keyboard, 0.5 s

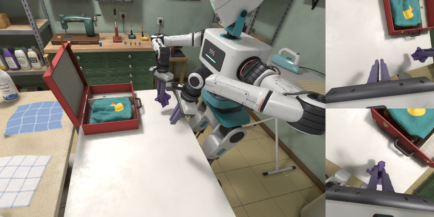R 28 580 828, 0 100 0, -66 0 75, 14. L 82 511 550, -22 95 21, -18 -26 95, 7. Base. Camera 681, 4 63 78, 100 -7 0

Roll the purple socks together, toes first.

R> d8 f26 s9 x3 L> z2
